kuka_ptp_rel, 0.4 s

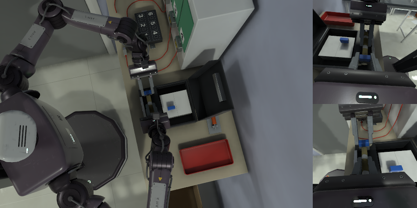R joints 90 72 -97 127 -34 10 -103, 453 -82 84, 27 74 -62, 94 -34 0, 17. L joints 81 37 -79 90 -61 38 -137, 475 -22 99, -28 -77 -57, -94 34 0, 31. Torso joints 641. Base. Camera 361 -239 1248, 10 13 -99, 84 -54 1

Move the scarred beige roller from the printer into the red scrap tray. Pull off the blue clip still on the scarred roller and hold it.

R: GRIP(0.0)
L: GRIP(0.0)
